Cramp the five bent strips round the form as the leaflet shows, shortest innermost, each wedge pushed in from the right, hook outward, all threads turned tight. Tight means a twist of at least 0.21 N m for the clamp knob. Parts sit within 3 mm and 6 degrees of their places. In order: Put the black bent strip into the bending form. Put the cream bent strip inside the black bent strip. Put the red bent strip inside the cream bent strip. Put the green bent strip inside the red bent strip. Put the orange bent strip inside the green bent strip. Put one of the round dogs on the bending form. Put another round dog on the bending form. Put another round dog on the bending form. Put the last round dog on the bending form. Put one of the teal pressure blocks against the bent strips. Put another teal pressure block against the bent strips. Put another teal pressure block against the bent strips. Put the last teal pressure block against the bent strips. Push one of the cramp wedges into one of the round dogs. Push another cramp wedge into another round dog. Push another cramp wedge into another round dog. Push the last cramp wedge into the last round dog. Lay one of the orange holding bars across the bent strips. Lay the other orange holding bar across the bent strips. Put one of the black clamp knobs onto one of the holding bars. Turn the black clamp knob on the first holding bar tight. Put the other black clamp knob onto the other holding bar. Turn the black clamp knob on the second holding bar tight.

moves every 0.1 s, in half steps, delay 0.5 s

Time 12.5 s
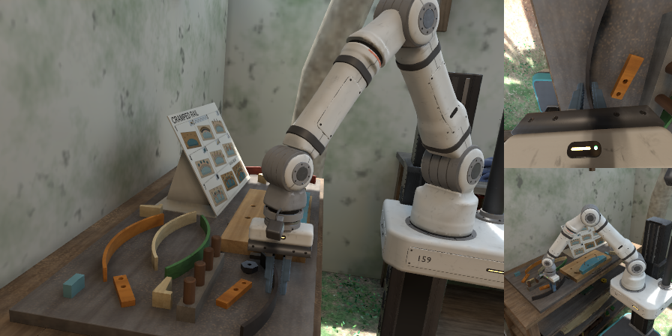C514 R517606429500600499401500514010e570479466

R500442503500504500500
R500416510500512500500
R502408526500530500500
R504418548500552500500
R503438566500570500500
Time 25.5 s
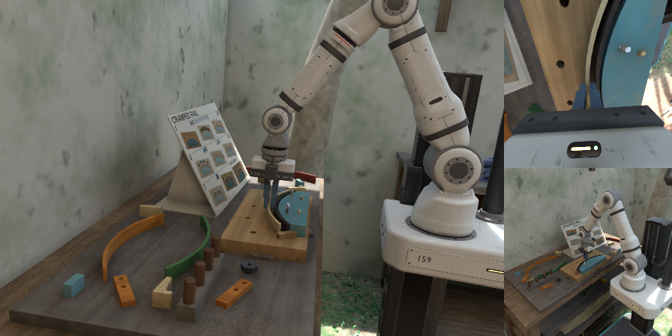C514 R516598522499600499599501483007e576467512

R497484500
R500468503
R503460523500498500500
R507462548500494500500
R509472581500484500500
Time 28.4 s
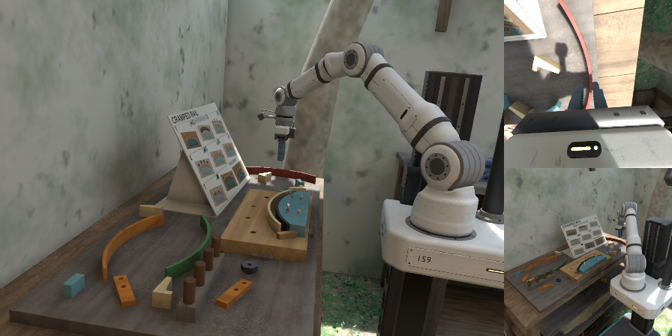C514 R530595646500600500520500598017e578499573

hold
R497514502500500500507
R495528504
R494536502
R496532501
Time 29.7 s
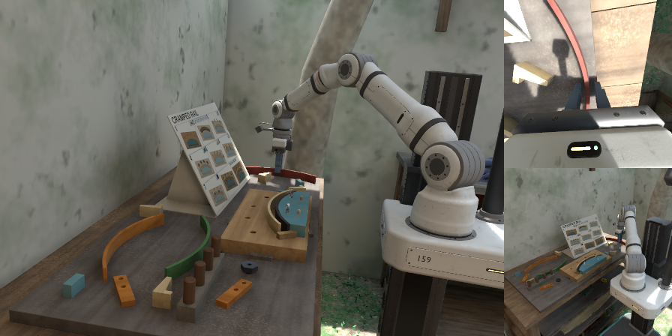C514 R529606647500600500520501598024e575505577

R500500500500500500500
hold
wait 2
R499496498
R499478498
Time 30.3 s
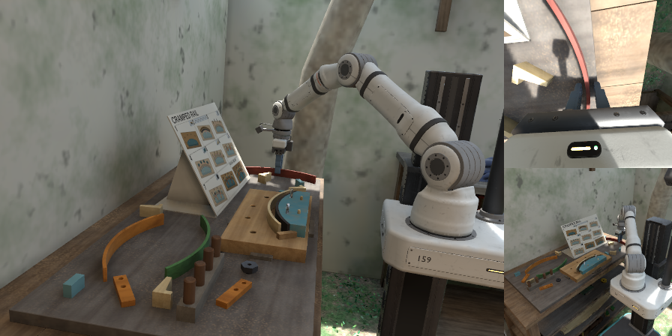C514 R529606647500600500521501598018e575505577

R502456499
R508432494
R519418485
R540424469
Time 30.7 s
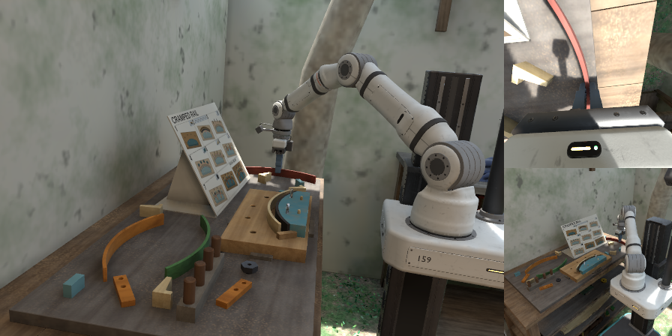C514 R529606647500600500521501598006e575505577

R557440453
R555460440500494500500
R538476428500484500500
R514488406499466498500
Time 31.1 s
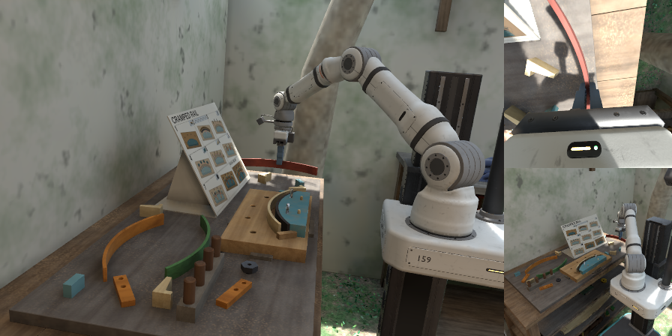C514 R530596646499600500521500598006e577501575

R496492387499448498500
R480494376499438498500
R471498374500434500500
R465500373500430500500
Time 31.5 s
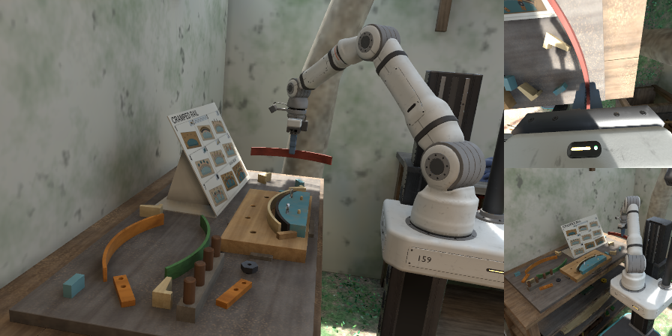C514 R541585636499600500518500598006e585486565

R463500374500430500500
R460502377497432500500
R459502378497432500500
R459502378500432500500
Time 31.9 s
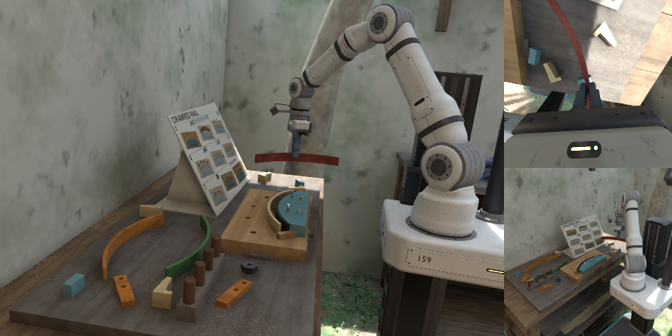C514 R539583612500600500480500598006e588474551

R460502377500432500500
R459504378498432501500
R457504379498436501500
R458504376498454501500
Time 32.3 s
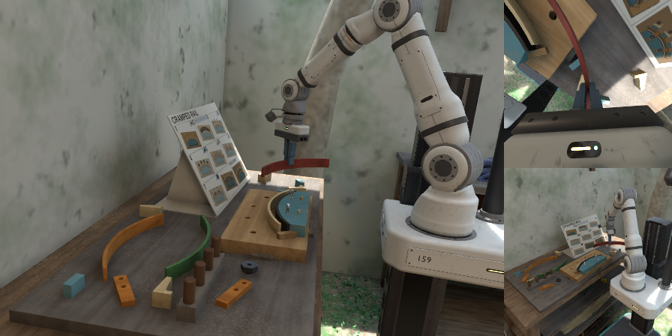C514 R531584586500600500434500575006e587468537

R459506378498474501500
R461510384499488498500
R462514395
R468518416
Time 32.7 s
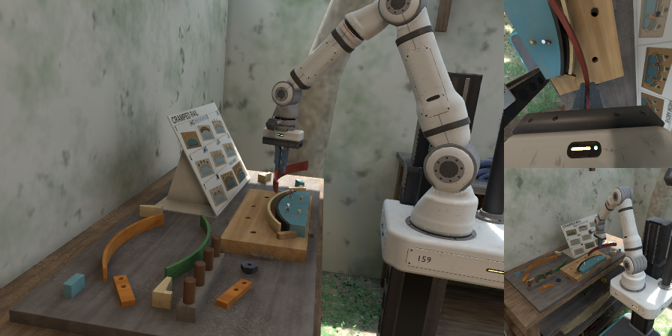C514 R523584559500600500406500534006e586465526

R476524440498502501500
R487528470
R494528489
R499516498
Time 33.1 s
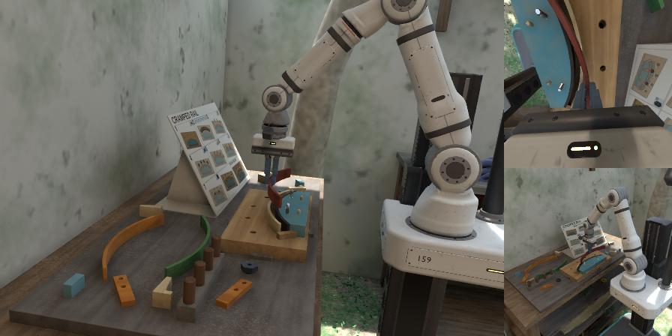C514 R515586534500600501401500516006e583464516

hold
hold
hold
R498510501
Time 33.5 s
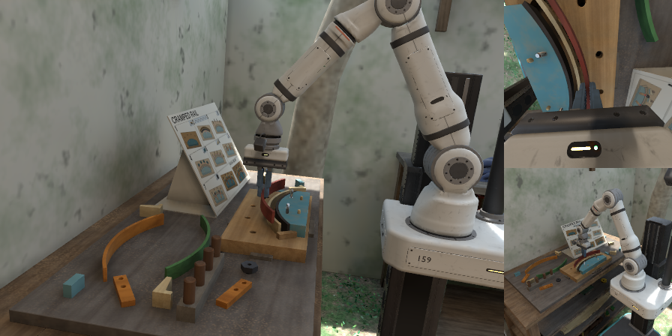C514 R511591523500600500401500517006e577466512

R500522500
R503526500
R509520498
R516512498
R518504497
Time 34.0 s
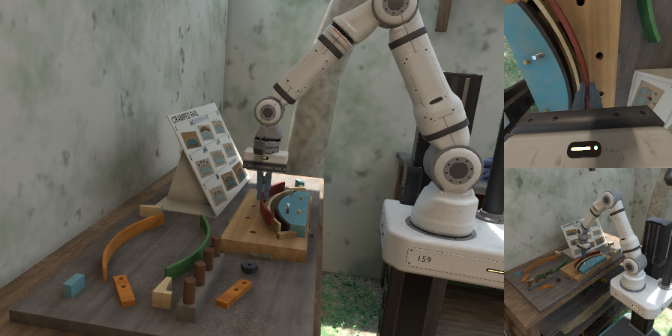C514 R511593523500600500401500517006e576467512

R512500499
hold
hold
hold
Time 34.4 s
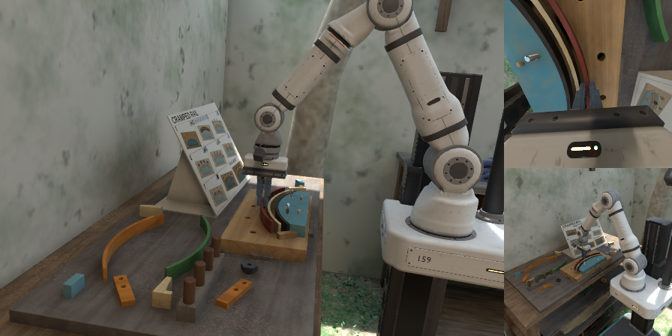C514 R511597523500600500401500517006e573468512

R502500499500500500511
hold
hold
hold
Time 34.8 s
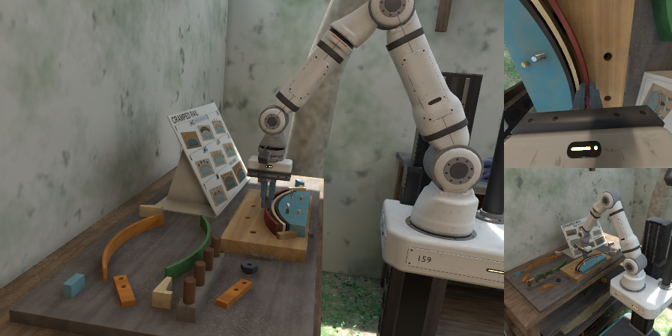C514 R514598522500600500401500517006e574468512

R502498499500500500500
R500498500
R497496500
R497486500
R497472500
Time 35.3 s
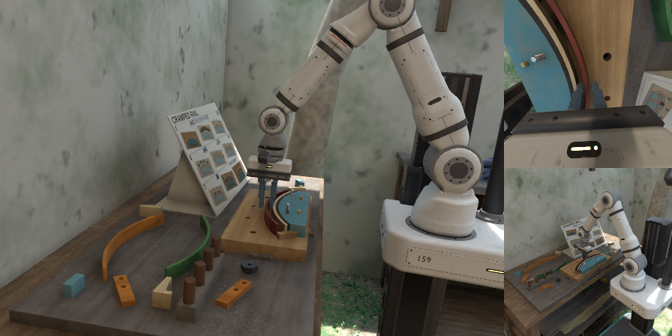C514 R514598522500600500401500517016e574468512

R491460489
R482458473
R462468448500498500500
R445482426
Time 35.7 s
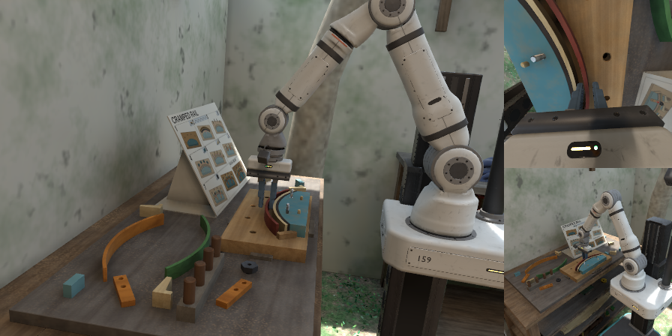C514 R513598522500600500401500517017e574468512

R433492410500498500500
R428498404500498500500
R427500402500496500500
R427502402
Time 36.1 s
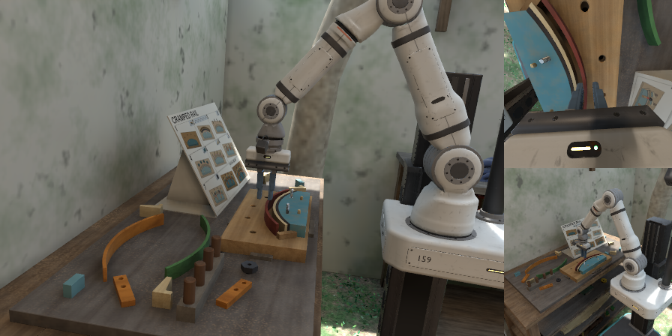C514 R511590520500600500401500517017e578466510

R430506405498498501500
R434510412498498501500
R447520428
R461532447498498501500
